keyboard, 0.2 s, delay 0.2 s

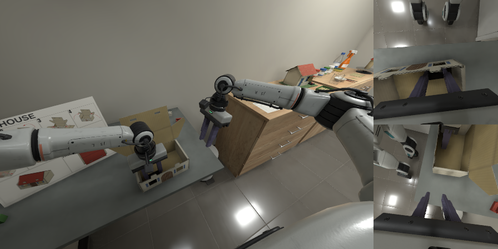R 85 419 390, -18 98 -10, -50 0 87, 40. L -141 523 273, -1 100 0, -87 -1 -50, 43. Base. Camera 540, 0 64 77, 100 0 0

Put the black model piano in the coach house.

L> z12
